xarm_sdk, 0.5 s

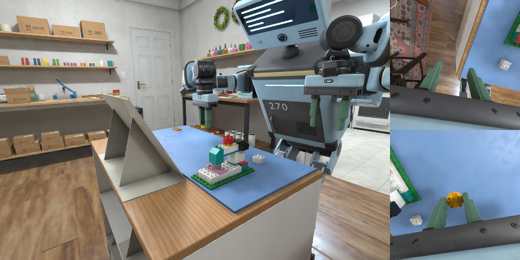R 518 -130 134, 0 -1 -100, -12 -99 1, 30. L 453 270 189, 0 0 -100, -3 -100 0, 49. Base. Camera 1020 448 304, -60 -77 -24, -78 62 -2
right.set_servo_cartesian([517.7, -130.3, 134.1, 179.7, 0.2, -6.7])
right.set_gripper_position(236)
left.set_servo_cartesian([452.5, 269.7, 189.0, -179.9, 0.1, -1.7])
left.set_gripper_position(382)
base.move(0.0, 0.0, 0.0)

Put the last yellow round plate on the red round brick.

right.set_servo_cartesian([558.1, -14.1, 159.9, 179.8, -0.1, -3.7])
right.set_gripper_position(0)
left.set_servo_cartesian([452.4, 269.7, 188.9, -180.0, 0.2, -1.7])
